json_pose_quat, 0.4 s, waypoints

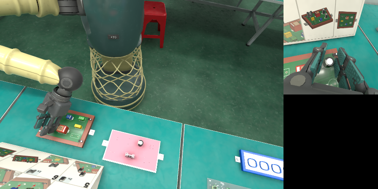R 660 -280 837, 49 -56 -66, -74 -67 1, 29. Camera 869 31 1429, -48 13 -87, 12 99 8
{"arm": {"position": [0.660, -0.280, 0.837], "rotation": [0.171, 0.834, -0.370, 0.372], "gripper": 0.029}}

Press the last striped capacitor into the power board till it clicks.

{"arm": {"position": [0.661, -0.276, 0.867], "rotation": [0.164, 0.841, -0.358, 0.370]}}
